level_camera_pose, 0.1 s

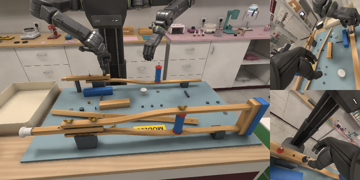R -189 370 808, 0 100 1, 19 -1 98, 28, tips 13 19 104, 20 60 105, 5 60 105, -9 34 56, -18 33 50. L 70 288 737, -1 100 0, 65 0 76, 31, tips 13 -17 105, 18 -61 105, 4 -61 106, -10 -61 103, -23 -63 92. Base. Camera 551, -1 55 83, 100 1 0
R453593452500600501519499598028t500500500i500500500m500500500r500500500l500500500 L518572434499600500565500576031t500500500i500500500m500500500r500500500l500500500 B500500500

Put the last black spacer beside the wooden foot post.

R452592451500600500522500597031t500498500i500501500m501502500l501500499 L519570435499600500565500576031
